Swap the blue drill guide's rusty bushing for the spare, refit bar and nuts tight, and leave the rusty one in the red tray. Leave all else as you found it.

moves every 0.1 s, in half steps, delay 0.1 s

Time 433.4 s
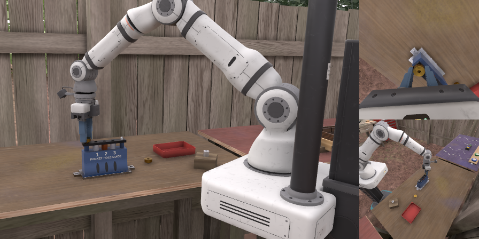C512 R422586552500600500509500600029e494479518

R500500500500390502500
R500500500498388502500
R500500500498386500500
R500500500498386500500
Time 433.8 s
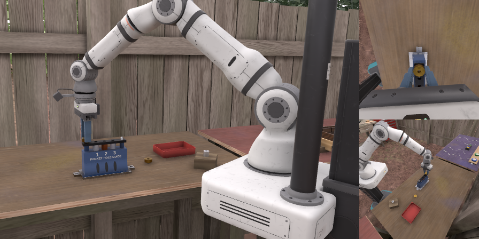C512 R422586552500600500434500575029e494478518

R500500500498386500500
R500500500498386500500
R500500500498386500500
R500500500498386500500
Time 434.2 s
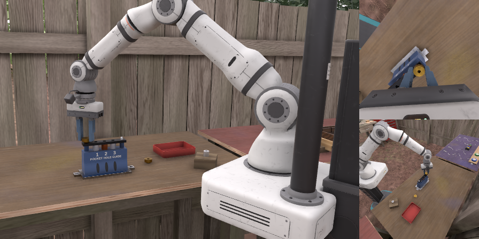C512 R422586552500600500400500501029e494478518

R500500500498386500500
R500500500500386500500
R500500500500386502500
R500500500498386502500
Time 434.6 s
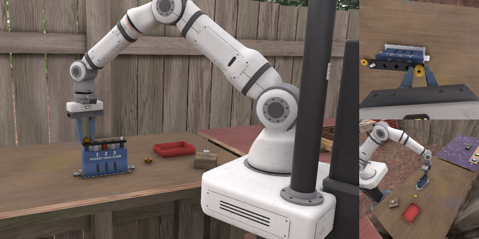C512 R422586552500600500432500426029e494478518

R500500500498386500500
R500500500498386500500
R500500500498386502500
R500500500498386502500
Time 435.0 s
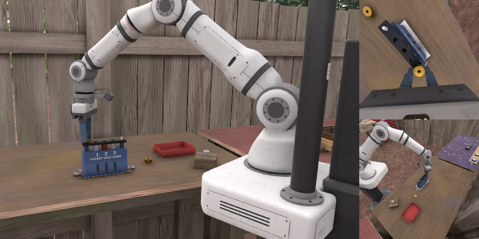C512 R422586552500600500510500400029e494478518

R500500500498386500500
R500500500498386500500
R500500500498386500500
R500500500498386500500
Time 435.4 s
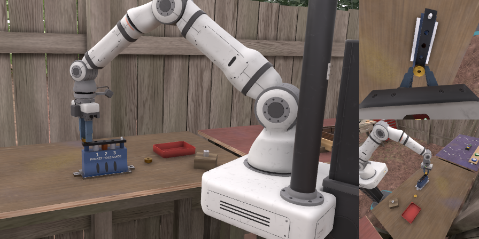C512 R422586552500600500580500440029e494478518

R500500500498384500500
R500500500498386500500
R500500500498386500500
R500500500498386500500
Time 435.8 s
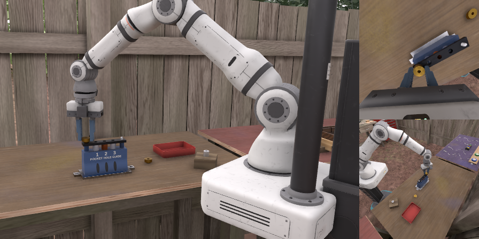C512 R422586552500600500598500520029e494478518

R500500500498386500500
R500500500500394500510
R500500500500432502508
R500500500500474502500
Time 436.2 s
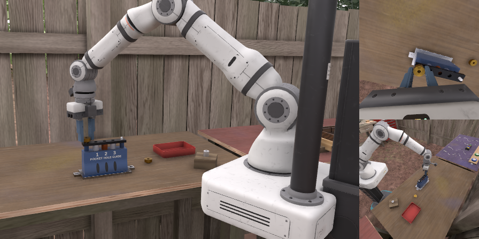C512 R422586552500600500562500579038e494478518

hold
R500498500
hold
hold
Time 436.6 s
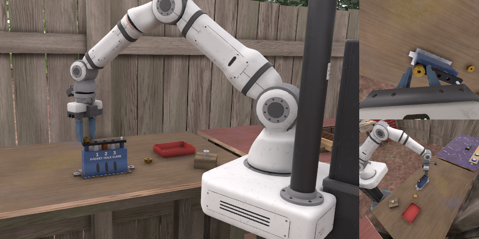C512 R422586552500600500561500580037e494478518

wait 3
R500500500500546498500
R500500500500592498500
R500500500500612500500
R502498500500614500500
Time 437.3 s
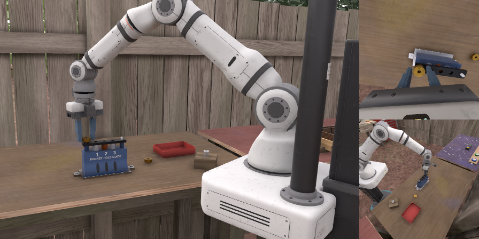C512 R422586552500600500588500547037e494478518

R502498500502614500500
R500500500502614498500
R500500500500614498500
R500500500500614500500
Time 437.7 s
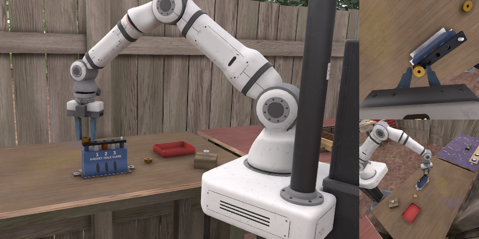C512 R422586552500600500594500466037e494478518

R500500500502614500500
R500500498502614500500
R500500500500614500500
R502498500500614500500
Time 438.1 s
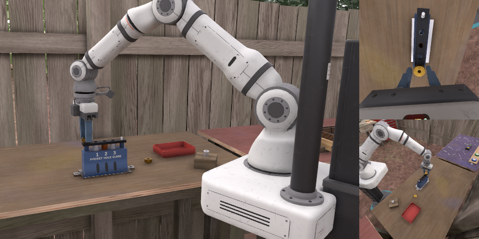C512 R422586552500600500538500407037e494478518

R502498500500614498500
R500500498500614498500
R498500500500614500500
R500500500500614500500
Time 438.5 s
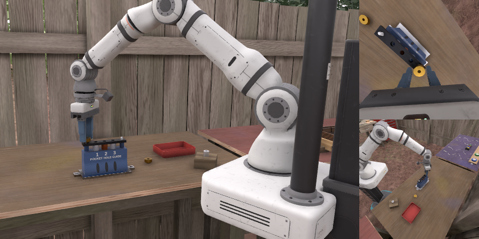C512 R422586552500600500456500410037e494478518

R502498500500614500500
R500500500502614498500
R500500500502614498500
R500500500500614500500
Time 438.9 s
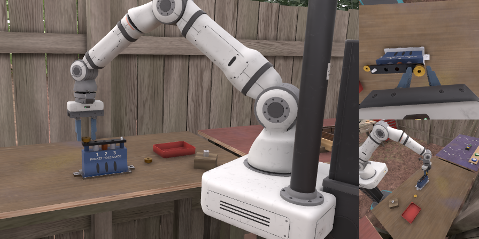C512 R422586552501600500404501472037e494478518

R500498500500614500500
R500498500500614500500
R500500500502612500500
R502500500502612498500
